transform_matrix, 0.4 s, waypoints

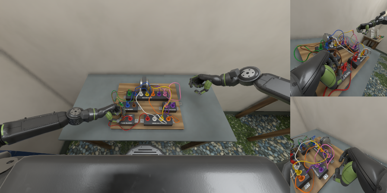R 429 -263 152, -25 54 -80, 91 40 -1, 12, tips 17 28 106, 17 66 108, 6 44 74, -10 41 66, -21 39 60. L 303 121 66, -28 -74 -61, -91 41 -8, 1, tips 19 -34 108, 19 -57 108, 7 -45 63, -10 -43 56, -22 -42 50. Base. Head 0 56. Camera 92 -1 589, 56 0 -83, 0 -100 0
right matrix: -0.320 0.915 -0.246 0.429 0.736 0.404 0.543 -0.263 0.596 -0.007 -0.803 0.152; gripper: 0.012; thumb: 0.017 0.028 0.106; index: 0.017 0.066 0.108; middle: 0.006 0.044 0.074; ring: -0.010 0.041 0.066; little: -0.021 0.039 0.060
left matrix: -0.310 -0.907 -0.284 0.303 -0.529 0.413 -0.741 0.121 0.790 -0.080 -0.608 0.066; gripper: 0.001; thumb: 0.019 -0.034 0.108; index: 0.019 -0.057 0.108; middle: 0.007 -0.045 0.063; ring: -0.010 -0.043 0.056; little: -0.022 -0.042 0.050
base: 0.000 0.000 0.000
head: 0.002 0.979

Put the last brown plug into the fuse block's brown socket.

right matrix: -0.321 0.915 -0.246 0.429 0.736 0.404 0.544 -0.263 0.597 -0.007 -0.802 0.152; thumb: 0.017 0.028 0.107; little: -0.021 0.039 0.059
left matrix: -0.310 -0.907 -0.284 0.303 -0.529 0.413 -0.741 0.120 0.790 -0.080 -0.608 0.060; gripper: 0.000; thumb: 0.022 -0.062 0.087; index: 0.025 -0.031 0.088; ring: -0.010 -0.044 0.055
head: 0.002 0.976
